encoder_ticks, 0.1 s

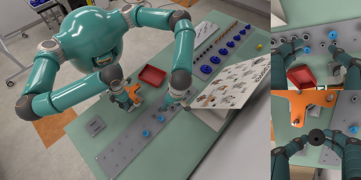R joints 117 55 -65 105 -78 99 -124, 470 -83 155, 0 0 -100, 93 37 0, 29, tips 0 -24 145, 12 22 146, -12 23 147. L joints 131 46 -94 69 -72 88 -46, 611 111 131, 1 6 -100, -8 -100 -6, 51, tips 0 35 145, 12 -34 147, -12 -33 146. Torso joints 376. Base. Camera 745 -158 756, -43 25 -87, 57 82 -5
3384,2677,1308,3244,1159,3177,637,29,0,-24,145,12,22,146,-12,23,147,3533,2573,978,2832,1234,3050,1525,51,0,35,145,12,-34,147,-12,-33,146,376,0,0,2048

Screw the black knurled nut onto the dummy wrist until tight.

3400,2645,1321,3256,1172,3189,586,14,0,-9,140,12,11,143,-12,11,143,3533,2573,978,2833,1234,3050,1525,52,0,35,145,12,-34,147,-12,-33,146,376,0,0,2048
